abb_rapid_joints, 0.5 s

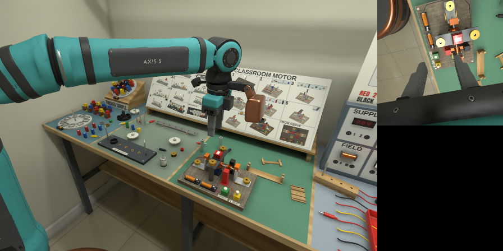R joints 50 -2 94 0 88 57, 435 -441 239, 0 0 -100, 96 -28 0, 46. Camera -124 -495 558, 85 21 -49, 25 -97 1
MoveAbsJ [49.7,-1.9,93.6,0.0,88.1,56.7], vmax, fine, tool0;
g_MoveTo 46.1;

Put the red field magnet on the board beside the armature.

Stop;
